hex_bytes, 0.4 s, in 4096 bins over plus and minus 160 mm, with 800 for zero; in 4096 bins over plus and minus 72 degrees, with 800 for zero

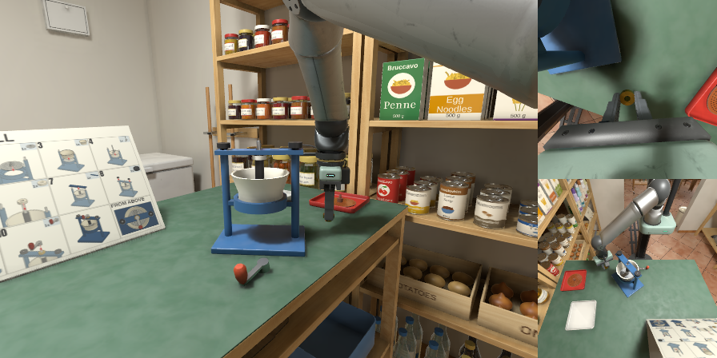R 143 243 674, 0 100 0, 19 0 98, 25. Base. Camera 292, 0 22 97, 100 2 0

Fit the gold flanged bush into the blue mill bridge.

8927B83AF7FE802736FFF800800800
